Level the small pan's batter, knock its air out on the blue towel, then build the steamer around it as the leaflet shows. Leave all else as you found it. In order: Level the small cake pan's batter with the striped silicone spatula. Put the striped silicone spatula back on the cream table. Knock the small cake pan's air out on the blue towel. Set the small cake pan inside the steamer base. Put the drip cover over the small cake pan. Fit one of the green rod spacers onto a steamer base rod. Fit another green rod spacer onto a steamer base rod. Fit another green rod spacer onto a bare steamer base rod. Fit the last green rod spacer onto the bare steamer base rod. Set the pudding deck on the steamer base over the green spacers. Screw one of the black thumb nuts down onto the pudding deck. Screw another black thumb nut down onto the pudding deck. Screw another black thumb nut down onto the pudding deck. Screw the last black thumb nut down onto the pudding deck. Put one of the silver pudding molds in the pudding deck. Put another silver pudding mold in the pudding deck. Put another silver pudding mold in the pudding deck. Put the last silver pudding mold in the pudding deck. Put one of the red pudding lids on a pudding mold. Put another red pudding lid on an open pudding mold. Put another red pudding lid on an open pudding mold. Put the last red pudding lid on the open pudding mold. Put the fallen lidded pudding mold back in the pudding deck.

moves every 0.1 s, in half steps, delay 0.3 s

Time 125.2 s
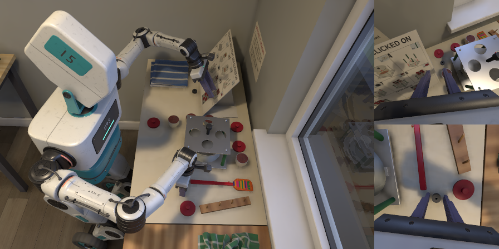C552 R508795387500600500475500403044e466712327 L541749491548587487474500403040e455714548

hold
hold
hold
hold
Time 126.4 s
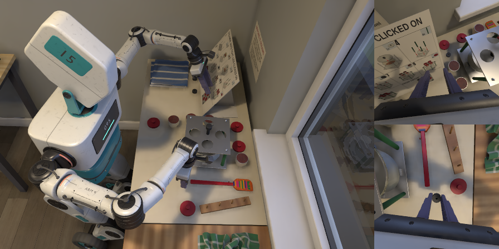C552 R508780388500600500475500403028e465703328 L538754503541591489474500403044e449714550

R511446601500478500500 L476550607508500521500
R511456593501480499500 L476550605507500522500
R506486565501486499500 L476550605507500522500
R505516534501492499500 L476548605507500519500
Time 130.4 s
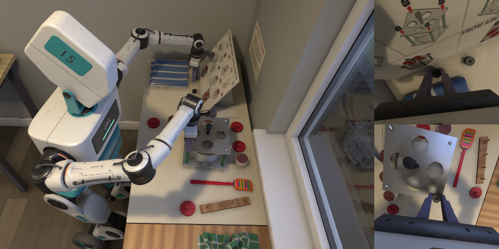C552 R511759421500600500500500400028e470696358 L523795565500600500475500403027e450716549

L514436448500478500500
L525444409499462501500
L532450389500454503500
L535454383499450501500
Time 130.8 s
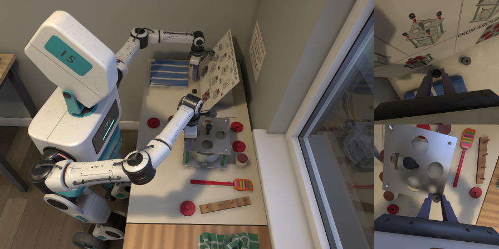C552 R511759421500600500500500400028e470696358 L524791564500600500475500403027e450716550

L533454382499450499500
L533454382500450500500
L533454382499450501500
L535454383499450501500e566500460
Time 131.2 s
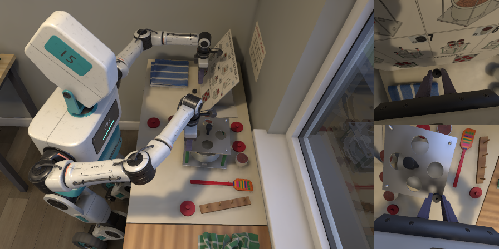C552 R511759421500600500500500400028e470696358 L530777541500600501508501400027e456717547

L534454385499450499500
L535454383499450499500
L535456383500450500500
Re500500500 L533454382499450501500e567472431
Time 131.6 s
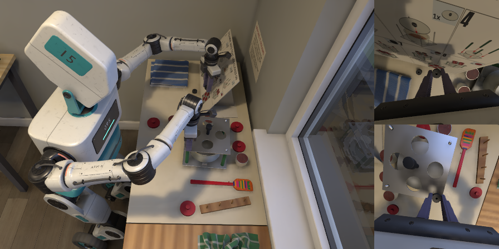C552 R511759421500600500500500400028e470696358 L538767516500600501544501410027e469718540

L532454384500450500500e559450429
L532454386499450499500e549442428
L531458391499454499500e543446423
L530464401499458499500e536456422
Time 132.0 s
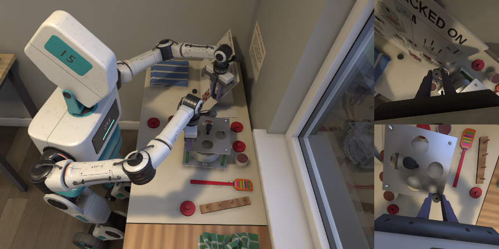C552 R511759421500600500500500400028e470696358 L546757491499600500574501432027e485715526

L525490418499464499500e528478436
L518518438499472499500
L510542466500484500500
L503548484
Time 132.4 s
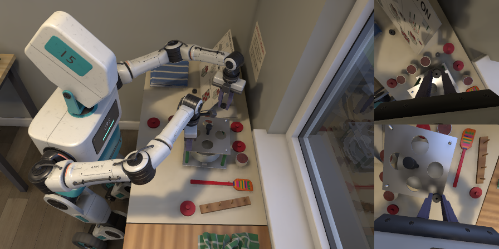C552 R511759421500600500500500400028e470696358 L552748467499600500592501461027e495703509

L501532499
L501512501
hold
hold
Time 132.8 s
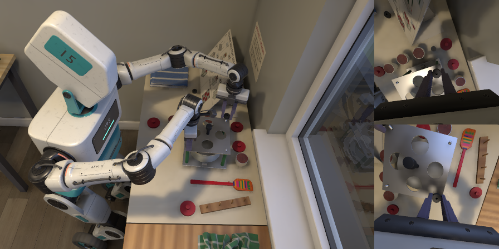C552 R511759421500600500500500400028e470696358 L555753458499600500597501474027e498706503

hold
L499504499
L499508499
L500510500
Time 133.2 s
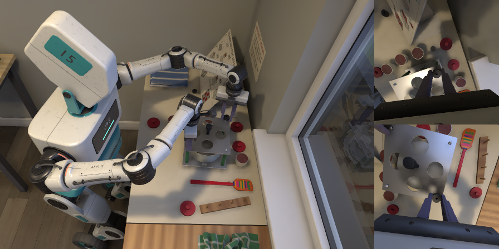C552 R511759421500600500500500400028e470696358 L555756458499600500597501474027e498706503

L500508500
L500508500
L501508499
L501506499
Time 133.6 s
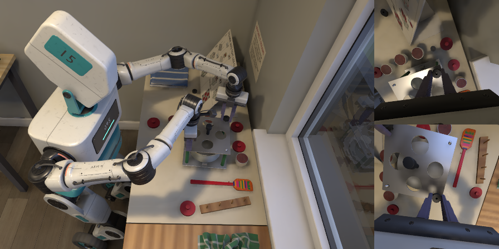C552 R511759421500600500500500400028e470696358 L555758458499600500597501474027e498707504

hold
hold
R500502497500544500500 L500502497499544499500
R500502497500588500500 L500502497499588499500
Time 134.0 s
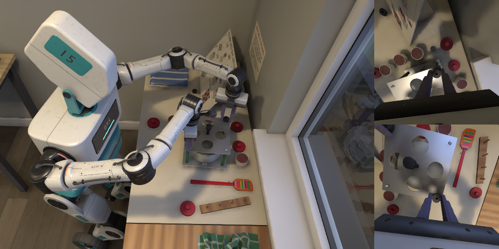C552 R511759421500600500500500400028e470696358 L555759458499600500597501474027e498708504

R500502497500606500500 L500502497500606500500e499496501
R500502497500608500500 L500502497500606500500
R500502497500608500500 L500502497499606499500
R500502497500608500500 L500502497499606499500
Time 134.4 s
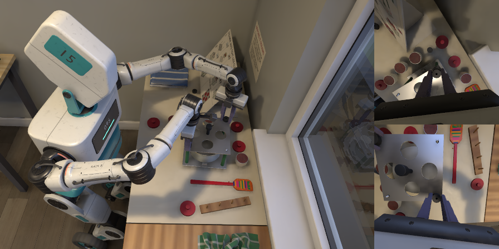C552 R511759421500600500469500405028e470695358 L555759458500600500584500445027e498708504

R500502497500608500500 L500502497500606500500
R500502497500608500500 L501502496499608501500e499496499
R500502497500608500500 L501502496499608501500
R500502497500608500500 L501502496499606499500
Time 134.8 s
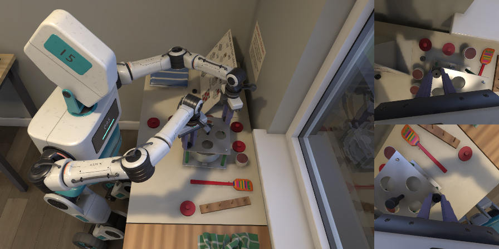C552 R511759421500600500415500447028e470693358 L555759459500600500530500404027e498708504

R500502497500608500500e492476506 L501502496499606499500
R500502497500608500500 L501502496500608500500
R500502497500608500500 L501502496499608501500e499496499
R500502497500608500500 L500502494497606500500
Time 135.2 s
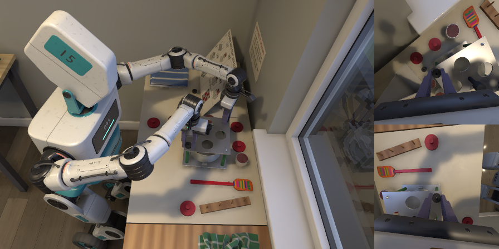C552 R511759421500600500406500533028e469690358 L555759459500600500444500417027e498708504

R500502497500608500500 L500502494499606499500
R500502497500608500500 L498502496500606500500
R500502497500608500500 L500502497500606500500
R500502497500608500500 L500502497500608500500e500498500
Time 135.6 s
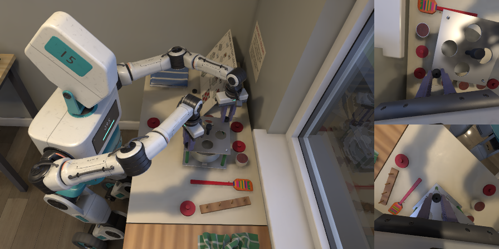C552 R511759421500600500458500591028e467686360 L555759459500600500402500482027e498708504

R500502497500608500500 L500502497500608500500
R500502497500608500500 L500502497500606500500
R500502497500608500500 L500502497500606500500
R500502497500608500510 L500502497500606500510e500494500
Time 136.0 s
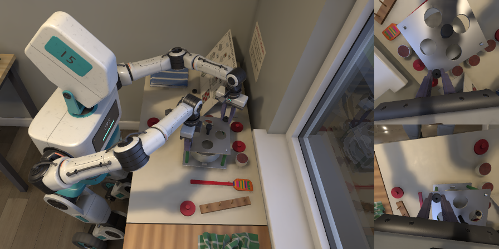C552 R511759421500600500536500593028e465683362 L555759458500600500418500558026e498708504

R500502497500608500508 L500502497499606501509
R500502497500594500500 L500502497499592501500
R500502497500518500500e505506494 L500500497500516500500
R499500499500436500500 L500498500501434499500
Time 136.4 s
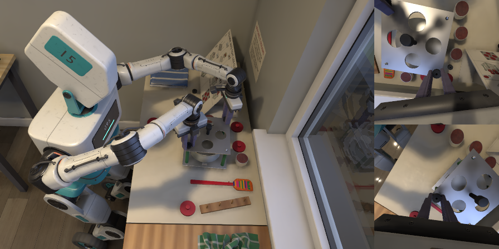C552 R511759421500600500592500539028e463679364 L555759459500600500484500599026e498708504

R500500500500396500500 L501500501500396500500
R500500503500388500500 L501502501500388500500
R501500501500388500500 L500500500500388500500e500496500
R500500500500390500500 L499500499500388500500
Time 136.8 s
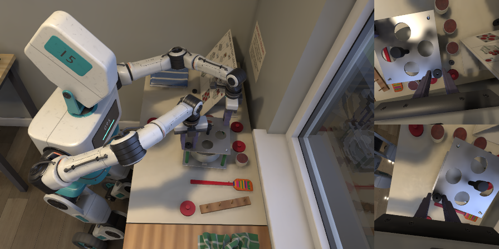C552 R511759420500600500597500525036e464679363 L555759458500600500498500600035e498708504

R500500500500390500500 L500500500500388500500
R501500501500388500500 L500500500501388501500
R500500500500388500500 L500500500501388501500e499492499
R500500500500388500500 L500500500500388500500
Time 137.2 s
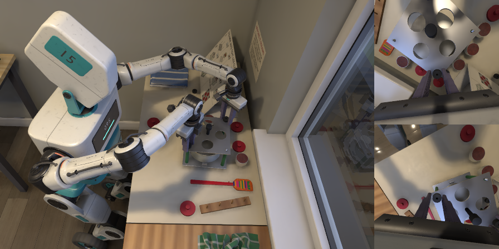C552 R511759421500600500555500583036e466684361 L555760458500600500432500573035e498708504

R500500500500388500500 L500500500500388500500
R500500500500388500500 L500500500500390500500
R500502500500388500500 L500500500500390500500
R500500500500390500500 L499500501500388500500e499494501
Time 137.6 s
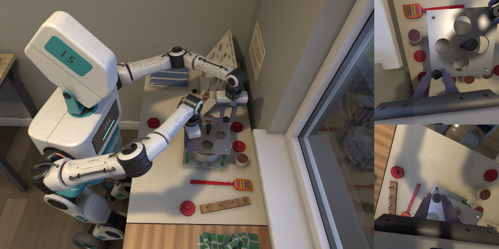C552 R511759421500600500465500594036e468688359 L555760458500600500401500488035e498708504

R500500500500390500500e503506497 L500500500500388500500
R500500500500388500500 L500498500500388500500
R500500500500388500500 L500500500500388500500
R500502500500388500500 L500504500500388500500
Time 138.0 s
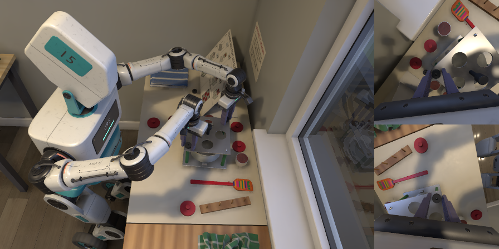C552 R511759421500600500411500546036e469692358 L555760458500600500434500425035e498708504

R500500500500388500500e501504499 L500502500500388500500
R500500500500388500500 L500498500499388501500
R500500500500388500500 L500498500499388501500
R500502500499388501500 L500500500500388500500
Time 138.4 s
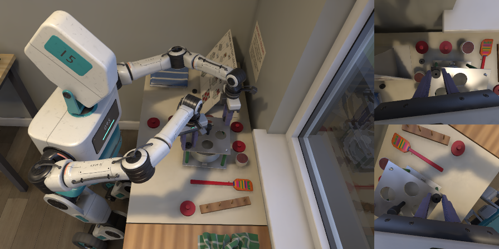C552 R511759421500600500406500465036e470694358 L555760458500600500512500401035e498707504

R499500501499390501500 L500502500500390500500e500496500
R500500500500390500465 L500500500500390500465
R500500500500388500500 L500498500500388500500
R499500499500402500500e501500499 L500500500500404500500
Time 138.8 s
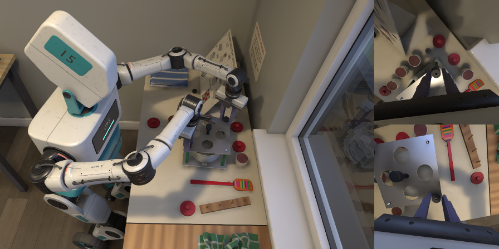C552 R511759421500600500473500404036e470696357 L555760458500600500588500452035e498708504

R500500500500480500500 L499502501500480500500
R501500499499566499500 L499502501500564500500
R501500499500606500500 L499502501500606500500
R501500499500612500500 L499502501500614500500e499496501
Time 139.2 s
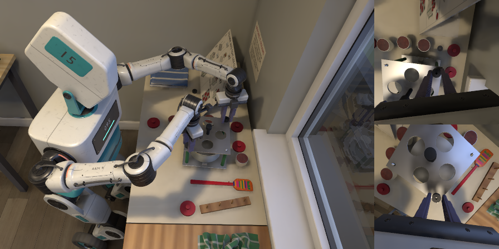C552 R511760421500600500550500413028e471698357 L555759458500600500596500528027e498708504

R501500499500612500500 L500502500500612500500
R501500499500612500500 L501502501500612500500
R501500499500612500500 L501502501500612500500
R500500497500612500500 L503502500501612499500
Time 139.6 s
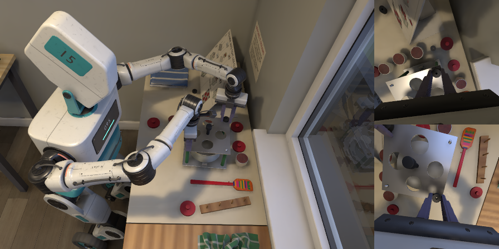C552 R511760421500600500500500400028e470696358 L555759458500600500597500476027e498708504

R500500497500612500500 L503502500501612499500e500498500
R500500497500612500500 L504502498499612499500
R500500497500612500500 L504502498499612499500
R500498497500604500500 L504502496499604499500
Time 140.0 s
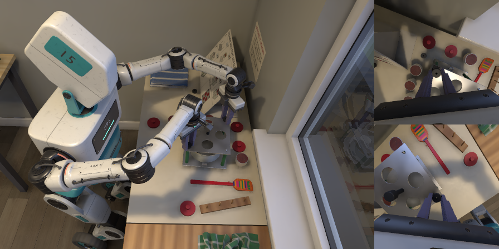C552 R511760421500600500419500441028e470694358 L555759458499600500538500407027e498708504

R500498497500566500500 L504502496500564500500e500496497
R498498496499524501500 L504502496499524499500
hold
hold
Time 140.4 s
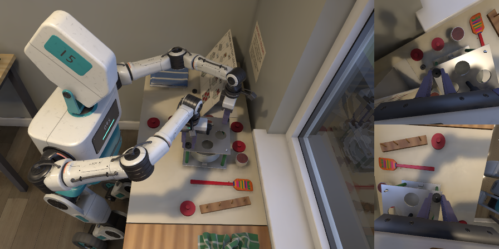C552 R511760421500600500402500519028e469691358 L555760459499600500459500409027e498709504

R498498496500546500500 L501502496500546500500
R498500496500592500500e493480505 L501502496500592500500
R498498496499610501500 L501502496499610499500
R498498496499612501500 L501502496499612499500e499498501
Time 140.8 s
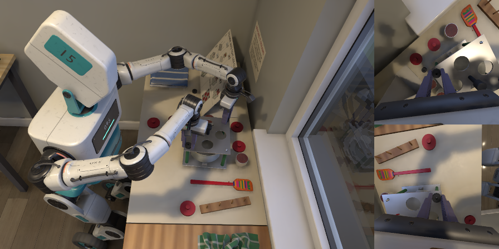C552 R511760421500600500404500529028e469691358 L555760459499600500449500414026e498708504

R498498496499612501500 L500502494499612499500
R497498497499612501500 L500502494499612499500
R497498497499612501500 L500502494500612500500
R497498497500612500500 L500502494499612501500e499496499
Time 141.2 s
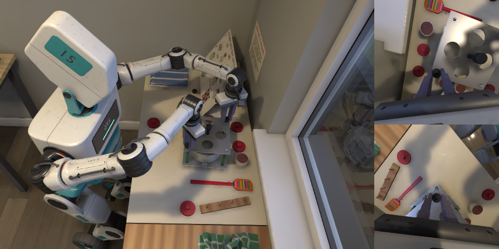C552 R511760421500600500450500587028e467687359 L555760459500600500404500472026e498708504

R499498499500612500500e489474512 L500502494497612500500
R499498499500612500500 L500502494497612500500
R499498499500612500500 L498502496499614501500
R499498499500610500510 L498502496499614501510
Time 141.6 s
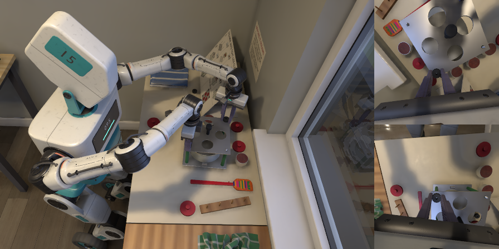C552 R511760421500600500532500595028e466684361 L555760459500600501415499552026e498708504

R499498499500610500508 L498502496499612501509
R499498499500596500500 L498502496499596501500
R500498500500520500500e504508493 L498502496499520501500
R500500500500436500500 L500500497500436500500
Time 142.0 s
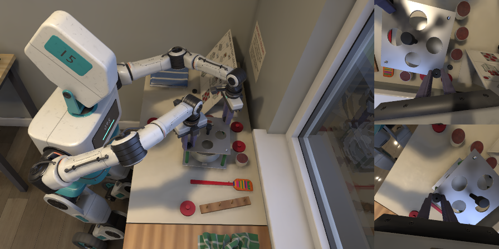C552 R511760421500600500591500540028e464679364 L555760459500600500482500598026e498708504

R500502500500396500500 L500500500500396500500e499492501
R500500500500388500500 L500500500500388500500
R500500500500388500500 L500498500500388500500
R500500500500388500500 L500498500500388500500
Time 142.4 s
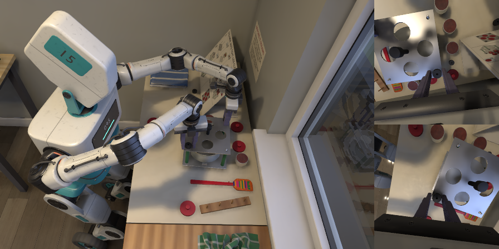C552 R511759420500600500597500525036e464680363 L555760458500600500498500600035e498709504

R500502500500388500500 L500500500500388500500
R500500500500388500500 L500500500500388500500e500494500
R500500500500390500500 L500500500500388500500
R500500500500390500500 L500500500501388501500
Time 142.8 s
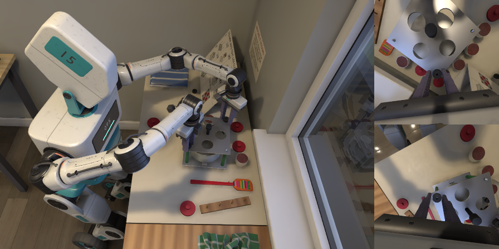C552 R511760420500600500546500589036e466684360 L555760458500600500425500566035e498708504

R500502500500388500500 L499502501501388501500
R500500500500388500500 L500500500500388500500
R500500500500388500500e504508498 L500500500500390500500e499496501
R500500500500388500500 L500500500500390500500
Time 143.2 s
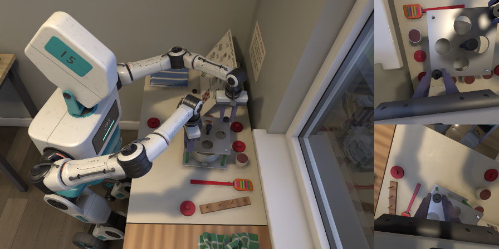C552 R511759420500600500476500597036e468689359 L555760458500600500400500498035e498708504

R500500500500388500500 L500500500500388500500
R500500500500388500500 L500500500500388500500
R501500501500390500500 L500500500500388500500e500496500
R500500500500390500500e503504503 L499500499500388500500
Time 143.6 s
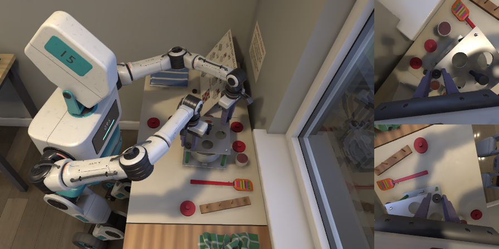C552 R511759421500600500407500537036e469691358 L555760458500600500442500418035e498708504

R500500500500388500500 L499500499500388500500
R500500500500388500500 L500500500500388500500
R500500500500388500500 L500500500500388500500
R500500500500388500500 L500500500500388500500e499496501
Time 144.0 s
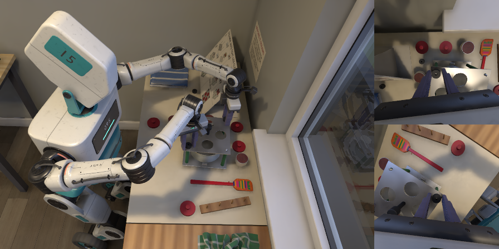C552 R511760421500600500410500456036e470694358 L555760458500600500523500403035e498708504

R499500501499388499500 L500500500500390500500
R500502500499388499465 L500500500500390500465
R499502501500388500500 L500500500500388500500
R500500500500404500500 L500500500500402500500e499496501
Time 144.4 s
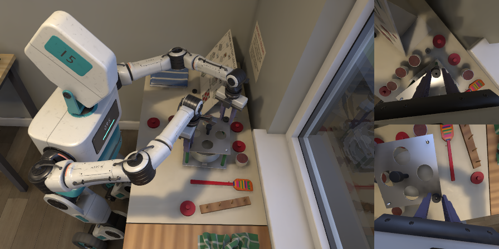C552 R511759421500600500463500407036e470696357 L555760458500600500582500443035e498708504

R500500500500482500500 L500500500500480500500
R500500497500566500500 L500500500500566500500
R500500497500604500500 L499500501500606500500
R500500497499612501500e496482504 L500500500500612500500
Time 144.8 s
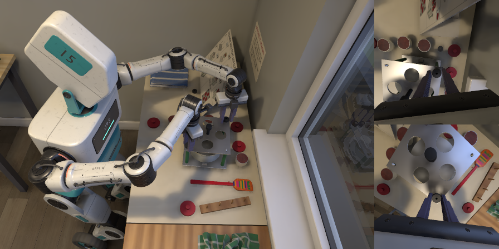C552 R511760421500600500543500410029e471699357 L555760458500600500598500521035e498708504

R500500497499614501500 L500500500500612500500
R500500497500614500500 L501500501499612501500e499496501
R500500497500612500500 L503500500499612501500
R500500497500612500500 L503500500500610500500
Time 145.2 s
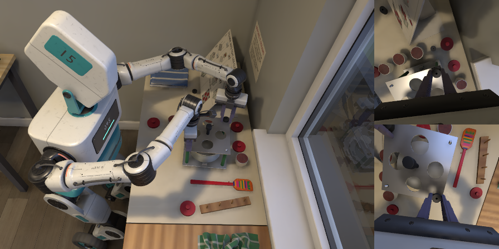C552 R511760421500600500490500401028e471697357 L555760458500600501594500466027e498708504

R500500497500614500500 L503500500499610499500
R500500497500614500500 L504500498499612499500e499496501
R500500497500612500500 L504500498499612499500
R500500497500612500500 L504500496499612499500
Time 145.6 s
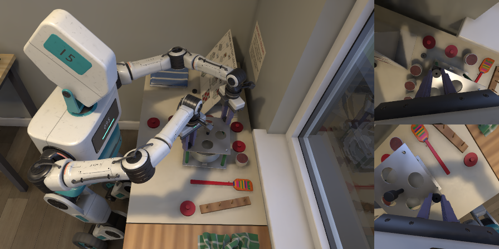C552 R511760421500600500419500441028e470694358 L555760458499600500538501408027e498708504

R500500497500614500500 L504500496499612499500
R500500497500614500500 L503500494497612500500
R500500497500612500500 L503500494497612500500e499496499
R500500497500612500500e489478509 L503500494497614500500
